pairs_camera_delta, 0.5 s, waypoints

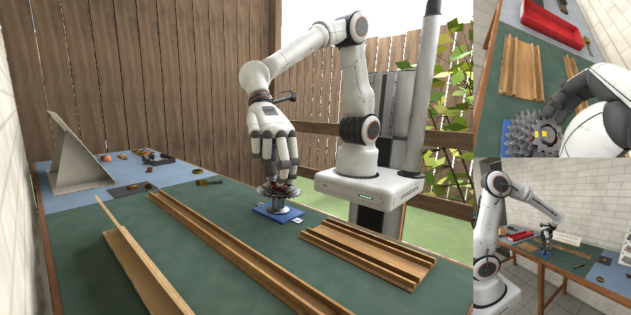R 108 46 678, 2 98 19, 21 18 -96, 55, tips 21 29 176, 33 104 178, 9 105 178, -15 60 82, -31 59 74. Base. Camera 302, -2 -97 -22

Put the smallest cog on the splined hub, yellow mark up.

position x=+0 y=+3 z=+0 rotation rx=-0.1 ry=+0.0 rz=+0.0 grip=+6 thumb thumb_x=+0 thumb_y=-3 thumb_z=+0 index index_x=+0 index_y=+3 index_z=+0 middle middle_x=+0 middle_y=+3 middle_z=+0 ring ring_x=+0 ring_y=+0 ring_z=+0 little little_x=+1 little_y=+0 little_z=+0 | base forward=+0 left=+0 turn_left=+0.0
